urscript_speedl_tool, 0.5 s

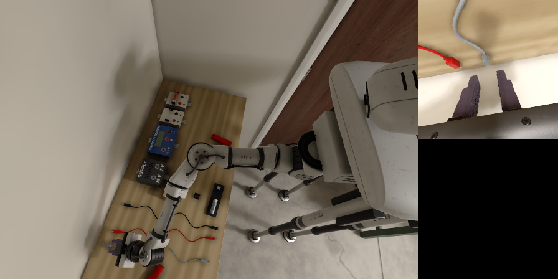R -287 982 19, -75 65 12, -15 1 -99, 26. Base. Camera 1036, 7 89 45, 100 -8 0

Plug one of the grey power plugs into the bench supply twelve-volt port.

speedl(in_tool([0.011, -0.002, 0.090, 0.00, 0.00, 0.00]), a=5)
rq_move(195)
set_base([0.000, 0.000, 0.000])
